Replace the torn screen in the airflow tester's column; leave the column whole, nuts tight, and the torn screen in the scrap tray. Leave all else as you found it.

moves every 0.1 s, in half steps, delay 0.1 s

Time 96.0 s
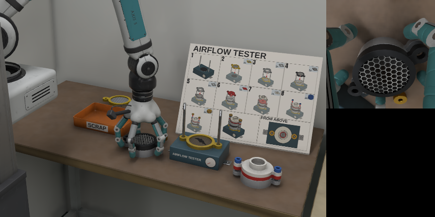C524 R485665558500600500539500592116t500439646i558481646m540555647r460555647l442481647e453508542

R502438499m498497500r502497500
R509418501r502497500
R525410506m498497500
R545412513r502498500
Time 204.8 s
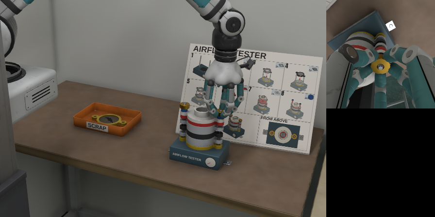C524 R540632547500600500461500408022t500481647i518495646m511515647r488515646l482494647e459510530

R498496501499606498500t500499500i500499500m501500500r499500500l499500500
R497496499500546500500i501500500
R497496499500460500500t500499500m500501500r499500500l499499500
R497496499500408500500t500499500i500500499r499500500
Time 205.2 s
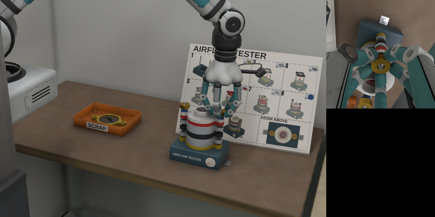C524 R540631547500600500414500448025t500479647i520494647m512517647r488517647l480494647e459510530

R497494499500392500500t500498499i502499499m501502499r499502499l498500499
R497494499500392500500t500496499i504498499m503503499r498503499l496499499
R497496499502392499500t500497500i503498500l497499500
R497498499502392499500m502502500r499502500l497499500
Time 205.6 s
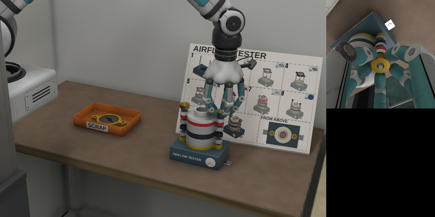C524 R540631547500600500470500404029t500477646i522494646m513518646r486518646l479493646e459509530

R497498499500392500500l499500500
R497498499500392500500
R497498499500392500500
R497498499500392500500
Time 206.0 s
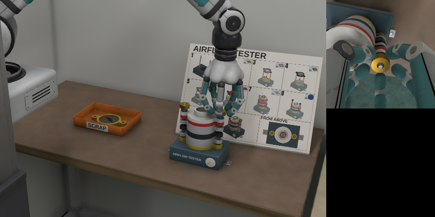C524 R540631547500600500548500412034t500475647i524493646m514520646r485519646l477492646e459509530

R497498499500392500500
R498498501500392500500
R497498499500392500500
R497498499500392500500
